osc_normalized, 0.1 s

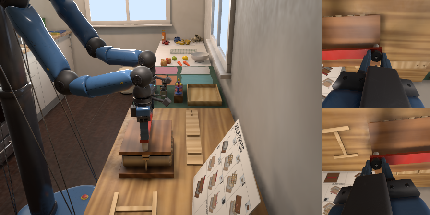R 551 -369 192, 0 0 -100, -9 100 0, 31. L 553 -125 193, 0 1 -100, 23 97 1, 31. Base. Camera 653 -1320 709, -4 92 -40, 100 3 -3

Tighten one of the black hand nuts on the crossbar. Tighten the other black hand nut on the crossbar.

[0.000, 0.000, 0.000, 0.000, 0.000, 0.000, 0.03, 0.000, 0.000, 0.000, 0.000, 0.000, 0.000, 0.14, 0.000, 0.000, 0.000]
